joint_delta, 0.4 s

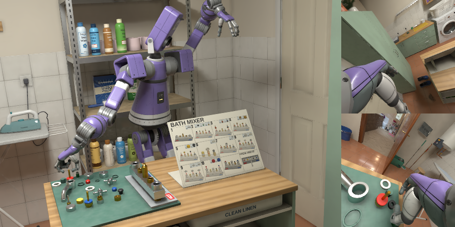R joints 26 42 34 58 -13 -88 77, 246 -726 46, 0 0 -100, -56 -83 0, 19, tips 17 23 106, 17 71 108, 6 44 74, -10 40 66. L joints 16 133 35 95 126 -83 28, 348 279 616, 0 0 -100, -100 0 0, 96, tips 15 12 123, 21 -106 124, 4 -106 125, -13 -107 122. Torso joints 525. Base. Camera 1831 -1331 704, -76 60 -24, 63 78 -7

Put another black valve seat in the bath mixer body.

R502499498497499502502499t500501500m500500500r500500500 B500500500
